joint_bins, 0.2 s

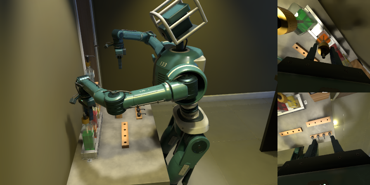R joints 127 79 -106 121 107 -104 43, 341 -344 330, 0 0 -100, 1 -100 0, 46. L joints 83 11 -86 71 83 -90 95, 525 19 175, 0 0 -100, 58 -81 0, 42. Torso joints 443. Base. Camera 307 1064 821, -5 -89 -45, -100 8 -3

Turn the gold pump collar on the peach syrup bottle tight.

128 128 128 128 128 128 128 106 125 127 134 127 123 124 213 97 128 128 128 128
